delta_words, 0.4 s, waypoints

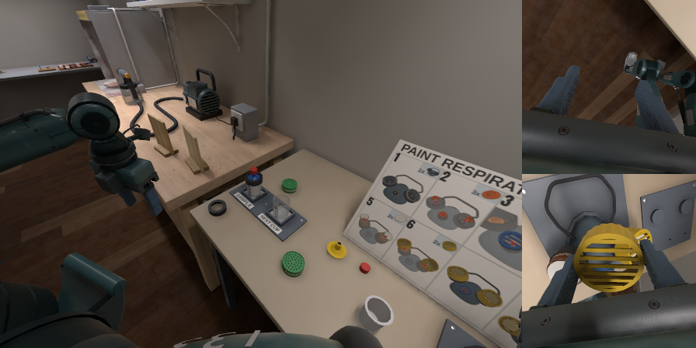R 380 361 21, 23 93 -28, 63 -36 -69, 70. L -266 336 312, 0 100 1, 94 1 -35, 66. Base. Head 23 38. Camera 1352, 0 62 78, 100 0 0

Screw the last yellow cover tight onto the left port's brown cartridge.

R left 69 down 31 away 32 tipnear 8 ccw 31 tipleft 8 close 2 L right 0 tipaway 0 B500500500
